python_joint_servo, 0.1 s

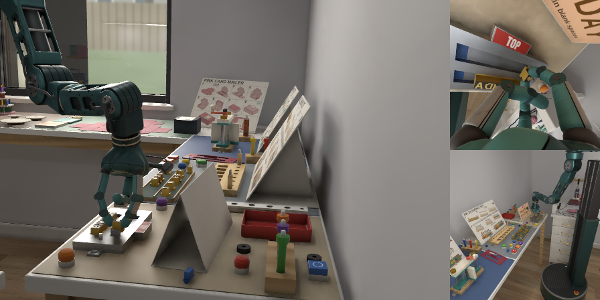R joints 54 21 74 14 -102 60, 317 -370 46, -14 -39 -91, -35 -84 41, 25, tips 0 30 107, 14 8 155, -15 8 155. Torso joints 831. Base. Camera 282 -1251 372, 27 94 -20, 96 -27 4
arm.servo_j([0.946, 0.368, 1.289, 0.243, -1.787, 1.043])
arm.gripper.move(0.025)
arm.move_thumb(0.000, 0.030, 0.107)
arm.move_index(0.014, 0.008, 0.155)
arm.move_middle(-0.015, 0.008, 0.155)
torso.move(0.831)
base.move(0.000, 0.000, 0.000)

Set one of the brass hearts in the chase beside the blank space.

arm.servo_j([0.945, 0.371, 1.273, 0.243, -1.774, 1.040])
arm.gripper.move(0.011)
arm.move_thumb(0.000, 0.030, 0.106)
arm.move_index(0.000, 0.000, 0.147)
arm.move_middle(0.000, 0.000, 0.147)
